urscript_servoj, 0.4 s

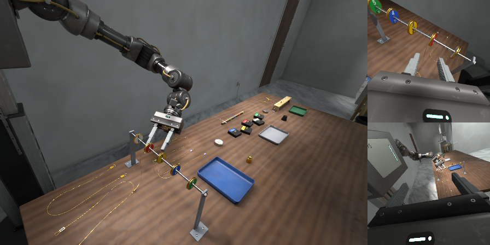R joints 20 61 -6 121 -54 50 -115, 382 -237 397, -10 99 -7, 99 9 -7, 110. L joints -2 64 -8 89 -53 30 -153, 447 428 127, 42 -77 -48, -88 -48 0, 46. Torso joints 826. Base. Camera 837 165 498, -62 60 -50, 65 75 10
servoj([0.3512, 1.0574, -0.1024, 2.1111, -0.9406, 0.8644, -2.0118]) # right
rq_move(0) # right
servoj([-0.0274, 1.1132, -0.1346, 1.5464, -0.9300, 0.5177, -2.6620]) # left
rq_move(149) # left
set_torso([0.826])
set_base([0.000, 0.000, 0.0000])

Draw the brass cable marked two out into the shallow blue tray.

servoj([0.0495, 1.0403, -0.2046, 1.5577, -0.9265, 0.4213, -2.6554]) # left
rq_move(177) # left
set_base([0.000, 0.000, -0.0002])
